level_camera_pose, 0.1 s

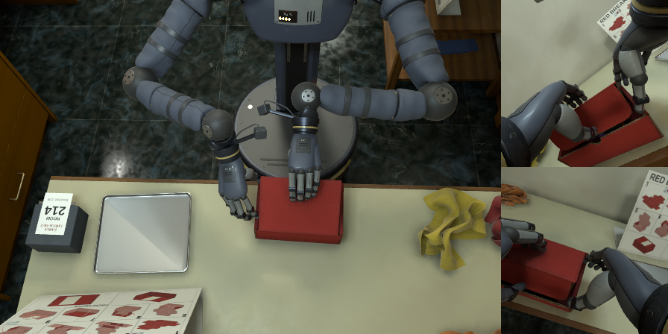R -64 1129 443, 40 92 -4, -14 2 -99, 80, tips 19 0 124, 23 95 126, 4 94 125, -13 95 121, -27 94 107. L 38 1098 454, -3 89 -45, 8 45 89, 59, tips 15 -8 124, 21 -83 125, 4 -80 125, -12 -80 122, -27 -82 109. Base. Camera 1218, -6 90 42, 100 7 0
R484782361540592496486502401080t500500500i500500500m500500500r500500500l500500500 L510775364497589455508545589059t500500500i500500500m500500500r500500500l500500500 B500500500

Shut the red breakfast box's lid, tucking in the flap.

R484788361538592497486503401079t496501500i497500500m500499500l500502500 L509775363497589455508545589055t500497500i500502500
